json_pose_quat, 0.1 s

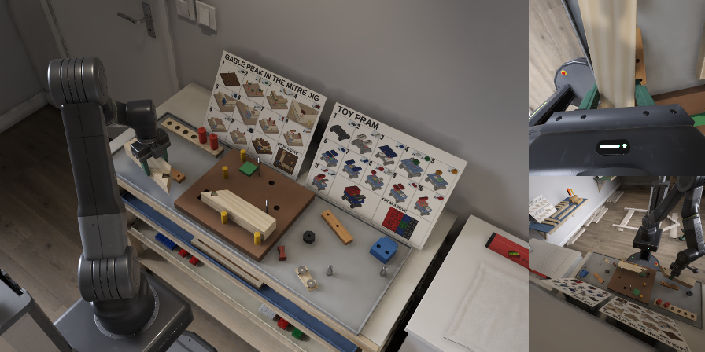R 445 274 97, 0 0 -100, 98 -18 0, 58. Base. Camera -173 -611 1226, 53 39 -75, 59 -80 0
{"arm": {"position": [0.445, 0.274, 0.097], "rotation": [0.001, 0.768, 0.640, 0.001], "gripper": 0.058}, "base": [0.000, 0.000, 0.000]}

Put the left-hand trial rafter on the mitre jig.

{"arm": {"position": [0.462, 0.244, 0.117], "rotation": [0.002, 0.829, 0.560, 0.000], "gripper": 0.048}}
